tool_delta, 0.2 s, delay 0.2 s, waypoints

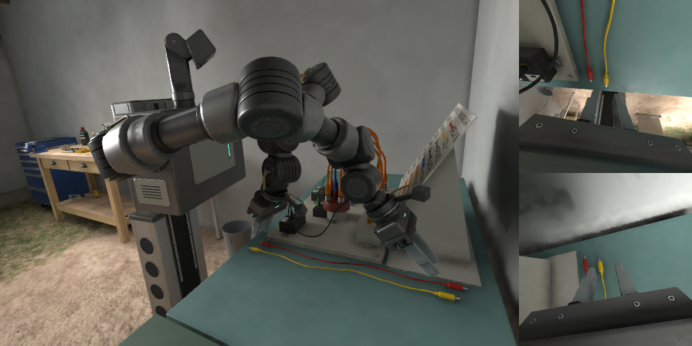R 312 350 483, 55 76 -34, -53 0 -85, 34. L -31 356 708, -33 89 32, -69 0 -72, 25. Base. Camera 1237, -2 26 97, 100 9 0

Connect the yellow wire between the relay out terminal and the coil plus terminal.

R492497517500500500500 L495501518500500500500 B500500500
